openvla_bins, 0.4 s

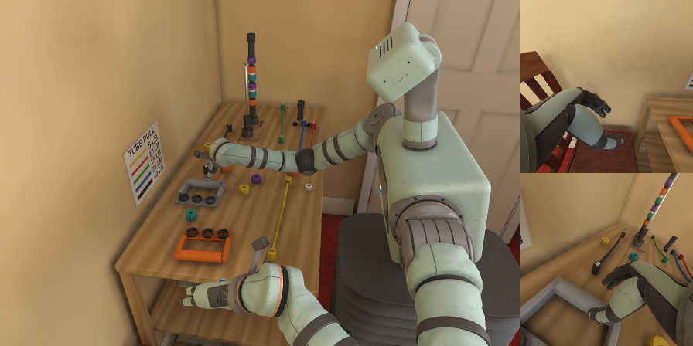R -181 4 1291, -42 72 56, 17 -54 82, 45, tips 13 11 105, 18 68 106, 3 69 105. L -101 228 688, -19 25 95, 96 -16 23, 42, tips 12 -12 104, 18 -66 105, 4 -67 105. Base. Camera 773, -1 -84 -55

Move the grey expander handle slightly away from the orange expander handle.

124 134 132 128 129 127 142 128 128 128 128 128 128 128 128 128 128 129 128 128 128 128 132 128 128 128 128 128 128 128 128 128 128 128 128
